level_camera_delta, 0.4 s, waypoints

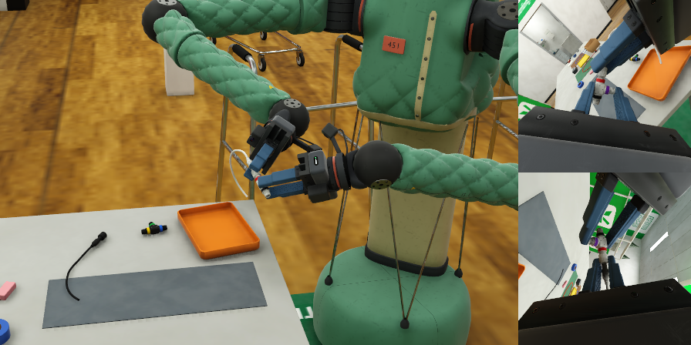R -2 579 1221, -36 13 -92, 40 -87 -28, 14. L 26 602 1192, -95 30 12, 31 78 54, 35. Camera 785, 1 43 90, 100 -1 0

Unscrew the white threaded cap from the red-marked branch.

R501501500501500499515 L499500499500500500465
